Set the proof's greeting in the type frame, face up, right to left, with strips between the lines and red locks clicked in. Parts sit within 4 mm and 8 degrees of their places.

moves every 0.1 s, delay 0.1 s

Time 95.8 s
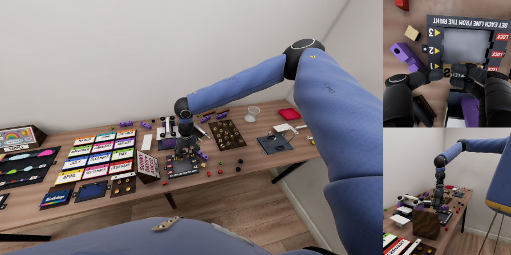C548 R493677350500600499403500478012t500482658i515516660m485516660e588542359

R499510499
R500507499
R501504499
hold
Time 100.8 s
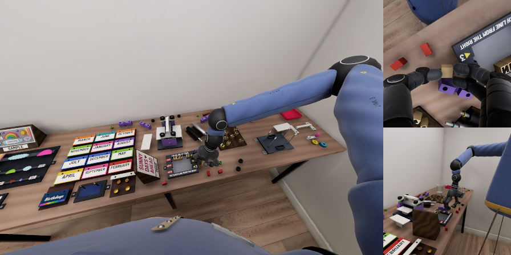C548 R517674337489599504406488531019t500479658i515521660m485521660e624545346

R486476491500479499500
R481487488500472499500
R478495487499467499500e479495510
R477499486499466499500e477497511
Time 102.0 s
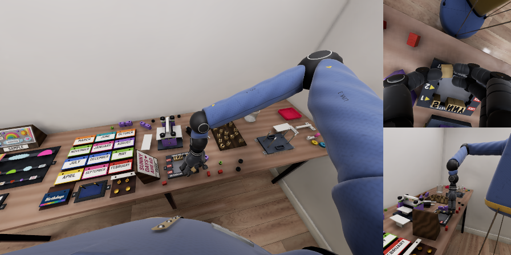C548 R502679326490599493417488446019t500479658i515521660m485521660e604549355

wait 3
Rt500502499i500498499m500498499
Rt500501500i500499500m500499500
Rt500499500i500501500m500501500
Rt500497500i500502500m500502500
Rt500496500i500504500m500504500
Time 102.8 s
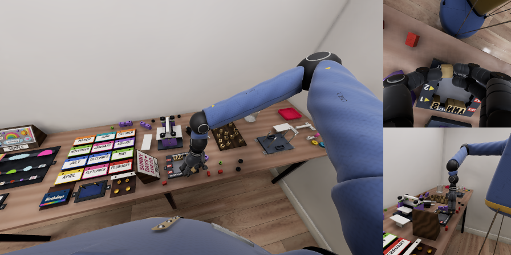C548 R502679326490599493417488446020t500478658i515521660m485521660e604549355

Rt500496500
hold
hold
R499498499
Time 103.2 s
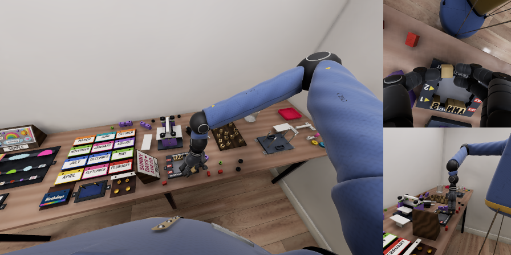C548 R502679326490599493417488446028t500474658i515525660m485525660e604549355

R499492499
R499486499500501500500
R498484499500508498500e499487500
R498485497500518496500e490487502
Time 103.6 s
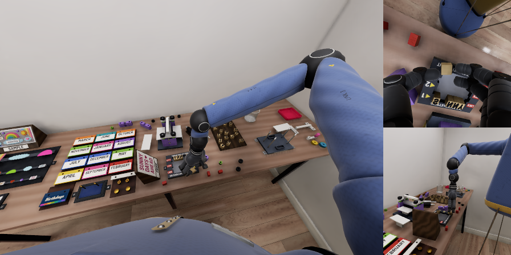C548 R502674326491599494414489451028t500474658i515525660m485525660e604545355

R496491497501526494500e483493505
R495498497502530494500e479497507
R496502497503532494500
R497502497503533494500
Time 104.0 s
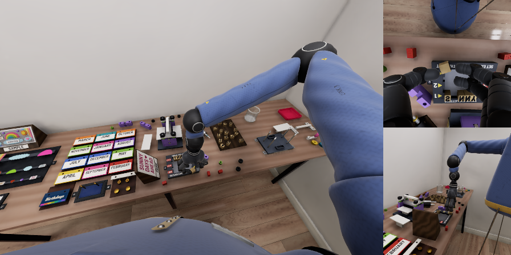C548 R501674325498600499400498492028t500474658i515525660m485525660e595544358

R496503496503533494500
R496501497505533495500e473495506
R496501497506532496500e465477505
R496501497505529496500e466479504
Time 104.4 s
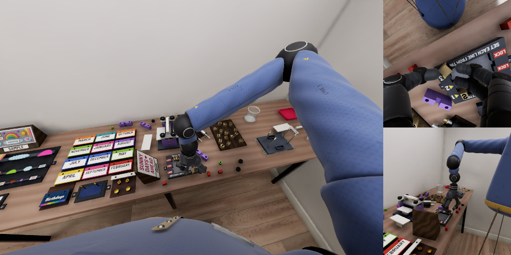C548 R500674324506600504409504542028t500474658i515525660m485525660e581539360

R496502498504522497500
R498504498503514498500
R500502499501506499500
R500500499
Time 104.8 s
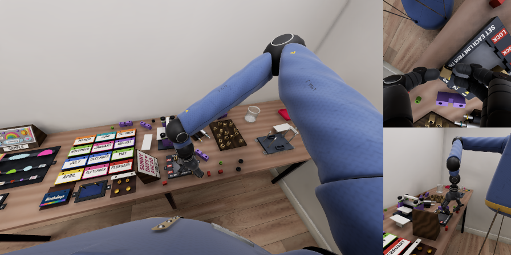C548 R500676324510599506421504562028t500474658i515525660m485525660e574539362

R499499499500500500500
hold
R498499499
hold
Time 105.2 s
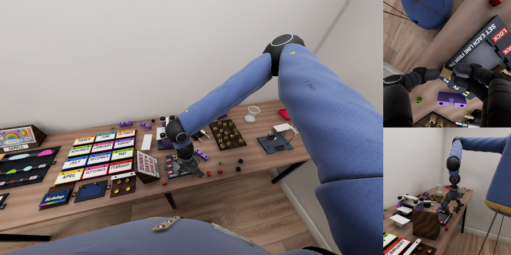C548 R500676324510599506422504562028t500474658i515525660m485525660e574539362

hold
R499500499
hold
hold
hold
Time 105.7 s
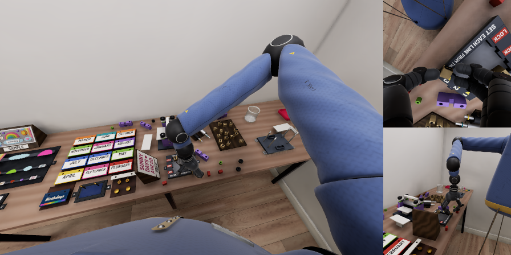C548 R500676324510599506421504562028t500474658i515525660m485525660e574539362

R499504499
R499508499
R499510499501500500500
R499510499
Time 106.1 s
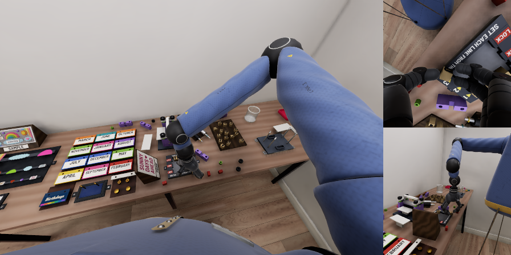C548 R500680324510599507421504562028t500474658i515525660m485525660e573542362

R499509499
R499506499
R499503499
hold
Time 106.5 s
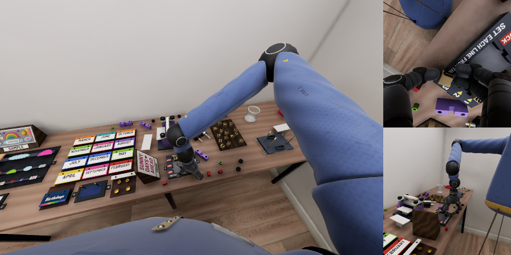C548 R500683324510599507421504562028t500474658i515524659m485525660e573545362

hold
Rt500507500i500496501m500495500
hold
Ri500496501m500495500
Rt500498500i500495500m500499500
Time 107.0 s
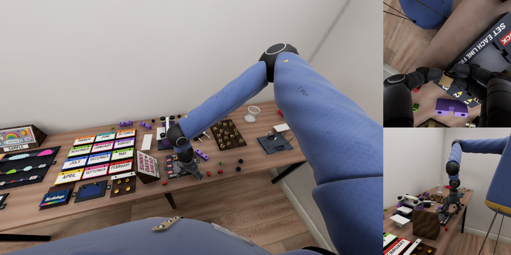C548 R500682324510599507421504562018t500480659i515520660m485521661e573545362

Ri500495500
Ri500495500
Ri500496501
Ri500496501
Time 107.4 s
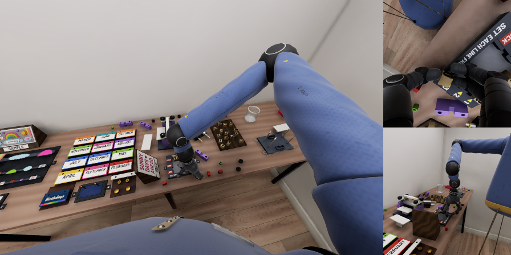C548 R500683324510599507421504562018t500477659i515515660m485521660e573545362

Ri500495500
Ri500495500
Ri500495500
Rt500502500i500500499m500498500
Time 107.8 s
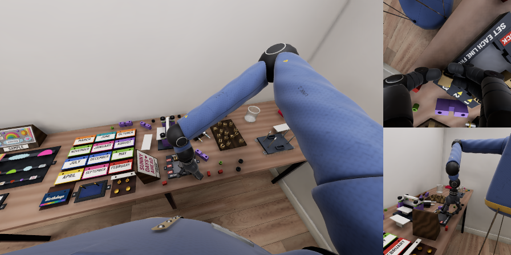C548 R500683324510599507421504562015t500477659i515509660m485521660e573545362

Rt500505499i500500499m500497499
Rt500506498i500499499m500496498
R499495499
R499489499m500495498
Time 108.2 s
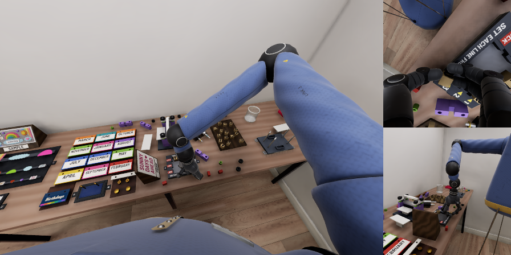C548 R500682324510599507421504562012t500480658i515508659m485520660e573544362

R500480500i500499500e506482498
R501471500499500500500e510475496
R506471504495498503500e531468492
R514480511489496507500e556466486
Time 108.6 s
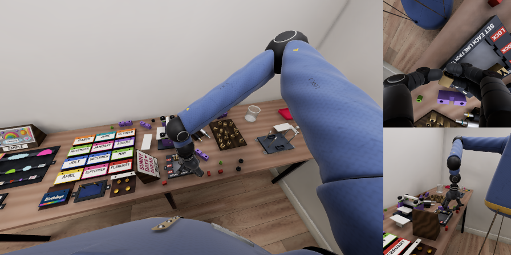C548 R501671325508600504421504561011t500480658i515507659m485520660e579533360

R521487516485494510500e570473480
R523492518483493512500e577492477
R524496519483493513500
R525498519483493513500
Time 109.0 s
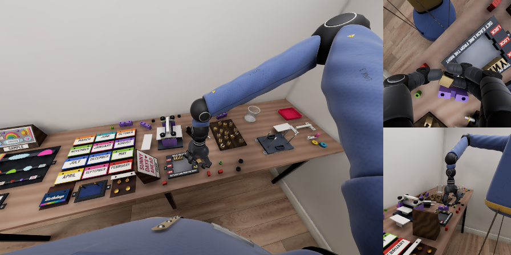C548 R510667332493598481414504551011t500480658i515507659m485520660e609528351

R528499522481492516500
R532500526478491520500
R536503528476491523500e540526481
R538505528477491524500e520529490
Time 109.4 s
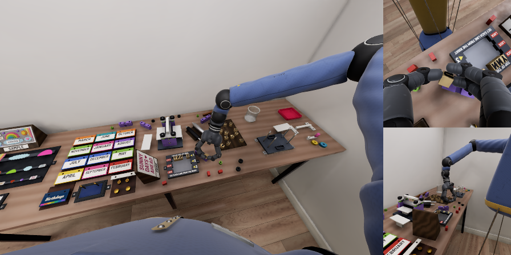C548 R524667342471581449408493539011t500480658i515507659m485520660e631536342

R535508526479492524500e507537500
R532512524480494523500e488536509
R521519516486496516500e477528516
R509525508493498508500
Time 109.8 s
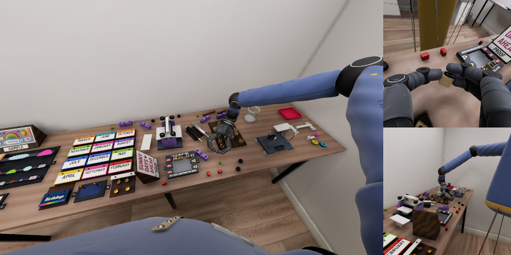C548 R537672352455551427411473536011t500480658i515507659m485520660e629550343

R501526501
R499522499
R499517498
R499510499
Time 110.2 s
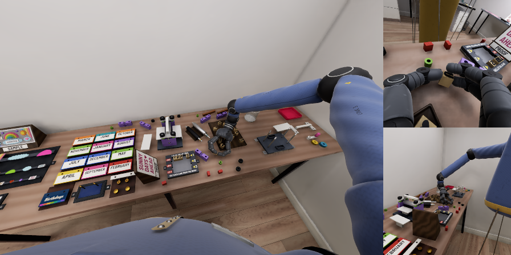C548 R538682353455549425411472536011t500480658i515507659m485520660e625557346

R499505499
hold
hold
Rt500503499
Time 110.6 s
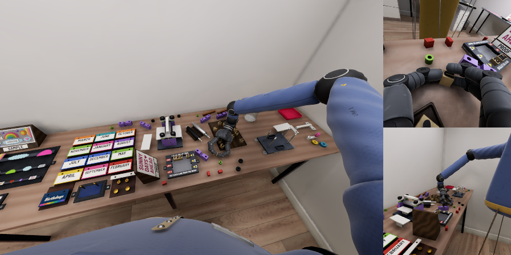C548 R538683353455549425411472535011t500480658i515507659m485520660e625558346

Rt500501500m500498499
Rt500499500m500501500
Rt500498500i500502500m500502500
Rt500497500i500504500m500503500
Rt500496500i500505500m500504500
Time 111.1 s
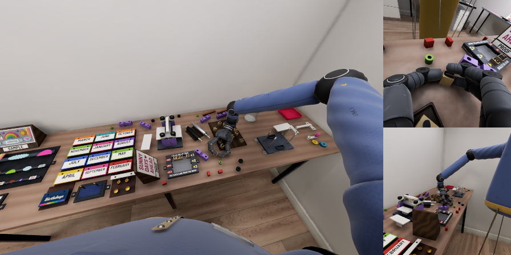C548 R538683353455549425411472535014t500479658i515508659m485522660e625558346

Rt500492501i500514501m500508500
Rt500494500i500517501m500506500
Rm500502500
hold
